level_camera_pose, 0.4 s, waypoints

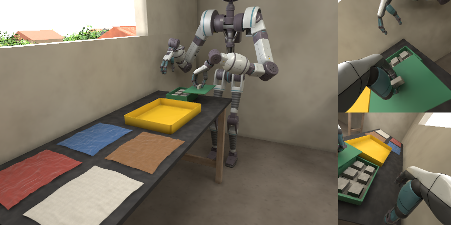R -14 359 2012, 0 100 0, -60 0 -80, 102, tips 21 -3 153, 30 119 155, 5 119 155. L 222 429 1739, 0 100 0, 88 0 -47, 13, tips 22 -43 152, 30 -75 154, 6 -77 154. Base. Camera 565, -1 35 94, 100 3 0
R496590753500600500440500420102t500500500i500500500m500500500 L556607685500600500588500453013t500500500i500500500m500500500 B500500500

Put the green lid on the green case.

Rt500501500 L531607702500600500590500456000t502482494i499512496m500506497
